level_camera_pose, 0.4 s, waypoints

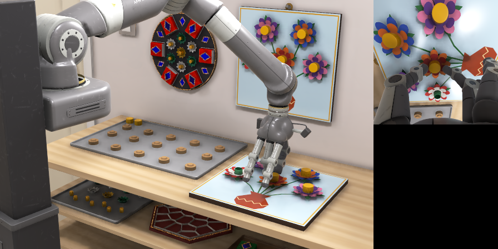R 268 665 1531, -2 100 -3, -59 -3 -81, 35, tips 0 -31 176, 30 114 166, 0 27 178, -30 114 166. Base. Camera 1527, 0 32 95, 100 -1 0
R567666633498600497441497419035t500500500i500500500m500500500r500500500 B500500500

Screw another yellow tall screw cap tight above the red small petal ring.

R567666633501600497525497403036i500510491m500502500r500510491
